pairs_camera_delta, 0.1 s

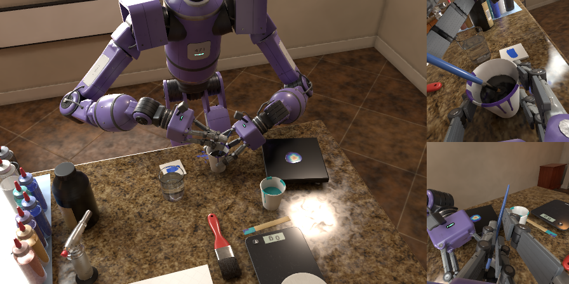R 24 -6 1302, 93 36 0, -32 83 -46, 6. L 14 53 1414, -79 61 6, -36 -54 76, 63. Camera 1042, -3 -74 -67

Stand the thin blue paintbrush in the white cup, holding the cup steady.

R: position x=-1 y=+8 z=+8 rotation rx=+0.0 ry=-0.1 rz=+0.1 grip=-6 | L: position x=+0 y=+1 z=+1 rotation rx=+0.1 ry=+0.0 rz=-0.1 grip=-2
